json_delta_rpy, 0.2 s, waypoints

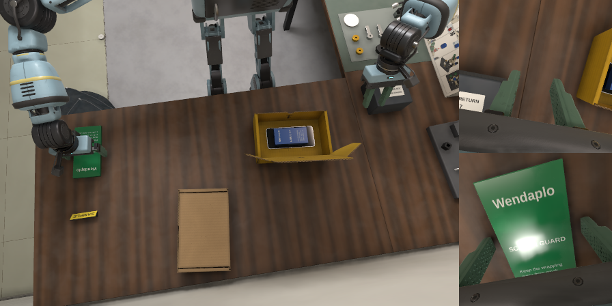R 413 -587 16, 0 0 -100, -8 -100 0, 110. L 424 332 143, 43 -2 -90, -2 -100 1, 40. Base. Camera 747 -172 1008, -26 5 -96, 16 99 1

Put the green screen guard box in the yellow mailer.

{"right": {"position": {"x": -0.5, "y": 0.2, "z": -6.1}, "rotation": {"roll": -0.5, "pitch": 0.1, "yaw": 0.5}}, "left": {"position": {"x": 0.1, "y": 0.1, "z": 0.0}, "rotation": {"roll": 0.0, "pitch": -0.1, "yaw": 0.1}}, "base": {"forward": -0.2, "left": -0.7, "turn_left": 0.0}}
